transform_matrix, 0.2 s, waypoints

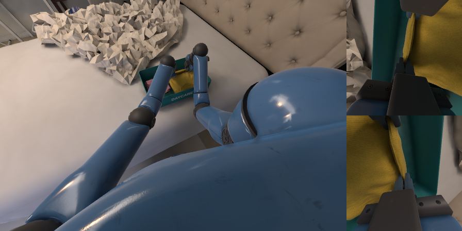R 650 -426 63, 48 -3 -88, 88 -7 48, 7. L 658 -302 65, 49 -31 -82, -85 6 -53, 7. Base. Camera 88 -29 630, 42 -21 -88, -45 -89 0
right matrix: 0.074 0.876 0.477 0.650 0.997 -0.066 -0.034 -0.426 0.002 0.478 -0.878 0.063; gripper: 0.007
left matrix: -0.210 -0.846 0.490 0.658 -0.950 0.059 -0.306 -0.302 0.230 -0.530 -0.816 0.065; gripper: 0.007
base: 0.000 0.000 0.000

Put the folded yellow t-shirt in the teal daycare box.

right matrix: 0.075 0.874 0.480 0.652 0.997 -0.066 -0.034 -0.428 0.002 0.481 -0.877 0.061; gripper: 0.006
left matrix: -0.211 -0.845 0.492 0.659 -0.950 0.059 -0.307 -0.300 0.230 -0.532 -0.815 0.064
